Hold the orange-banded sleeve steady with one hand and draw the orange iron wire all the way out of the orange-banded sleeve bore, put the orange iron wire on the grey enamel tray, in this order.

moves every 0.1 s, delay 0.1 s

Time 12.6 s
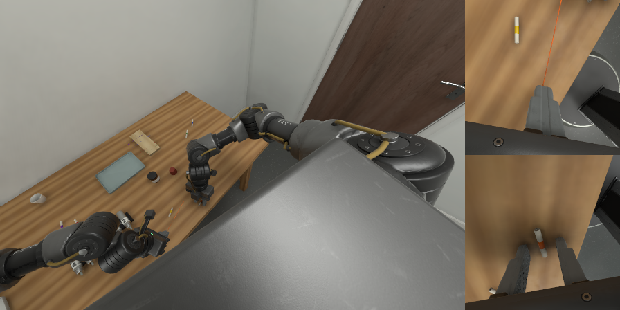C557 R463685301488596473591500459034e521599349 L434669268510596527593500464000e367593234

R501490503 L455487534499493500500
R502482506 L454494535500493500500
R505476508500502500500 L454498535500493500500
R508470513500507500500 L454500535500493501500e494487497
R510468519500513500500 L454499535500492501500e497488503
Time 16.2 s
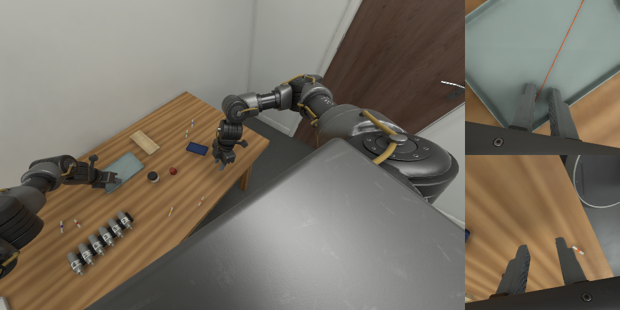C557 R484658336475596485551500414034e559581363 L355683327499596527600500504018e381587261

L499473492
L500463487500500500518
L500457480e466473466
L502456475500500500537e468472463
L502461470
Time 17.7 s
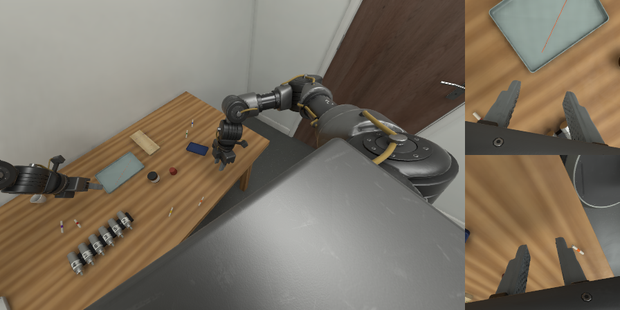C557 R484659336475596485551500414034e559581363 L356655308499596527600500505055e357570231

hold
hold
hold
hold
hold
hold
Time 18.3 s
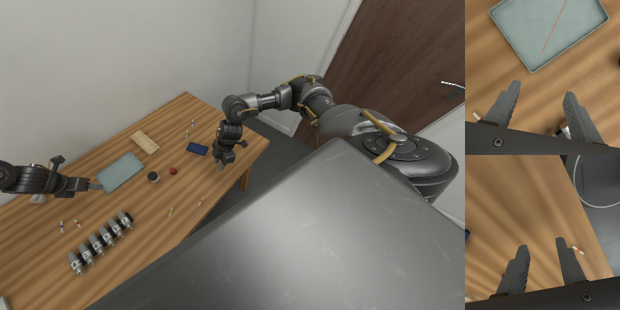C557 R484659336475596485551500414034e559581363 L356655308499596527600500505055e357570231

hold
hold
hold
hold
hold
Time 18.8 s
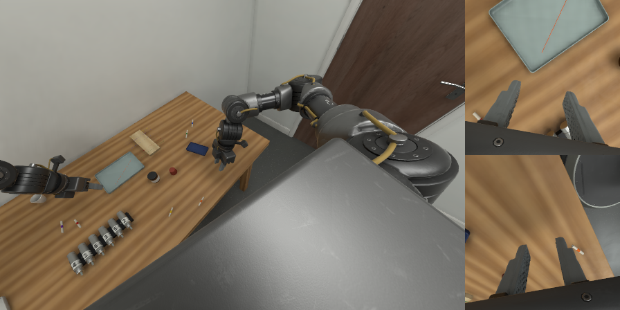C557 R484659336475596485551500414034e559581363 L356655308499596527600500505055e357570231

done
